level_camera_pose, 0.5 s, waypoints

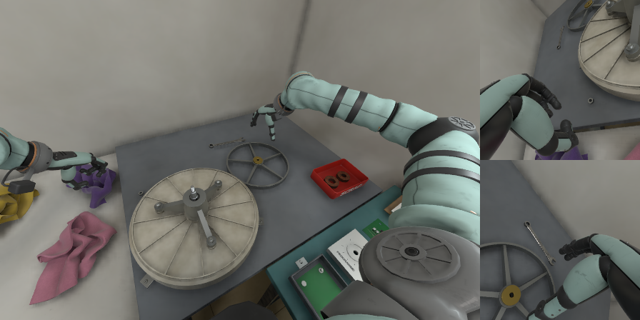R 99 365 527, 1 100 1, -60 0 80, 81, tips 13 -10 103, 20 89 104, 6 90 105. L -357 394 308, 0 100 0, -51 0 -86, 11, tips 15 -23 90, 14 -56 92, 5 -37 62. Base. Head -30 38. Camera 532, 4 69 72, 100 -6 0
R525591382501600501440500580081t500500500i500500500m500500500 L411599327500600500449500414011t500500500i500500500m500500500 B500500500 E500500

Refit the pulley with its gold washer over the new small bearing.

R525591382500600501440500580081t500500499i499500501 L411598327500600500449500414011 E499500
